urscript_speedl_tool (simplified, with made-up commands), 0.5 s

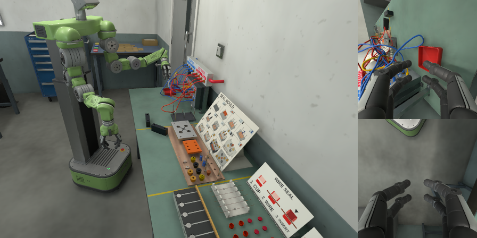R -334 758 906, 0 100 0, 93 0 36, 27, tips 18 -21 147, 18 21 146, -18 22 146, -18 -21 146. L -63 629 1716, 22 62 -75, -17 78 60, 23, tips 18 19 146, 18 -20 146, -18 -19 147, -18 19 147. Base. Camera 756, 3 52 85, 100 -6 0

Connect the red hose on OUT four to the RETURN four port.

halt
